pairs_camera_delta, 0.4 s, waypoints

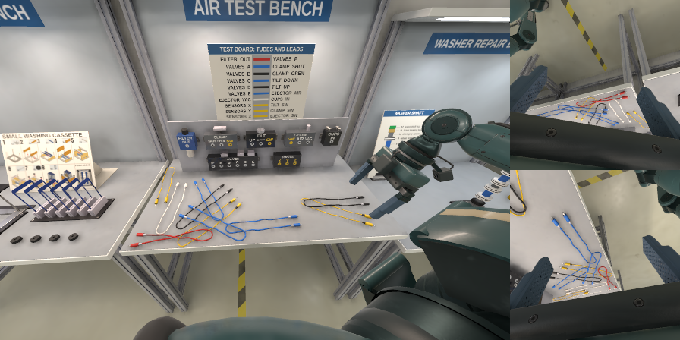R 288 67 447, -39 72 57, -4 61 -79, 110. L -497 297 136, 21 55 81, -81 -36 46, 110. Base. Head -26 37. Camera 602, 0 -80 -60

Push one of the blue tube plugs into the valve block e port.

R: position x=+0 y=+0 z=+0 | L: position x=+0 y=+0 z=+0 | base forward=+48 left=-1 turn_left=-4.0
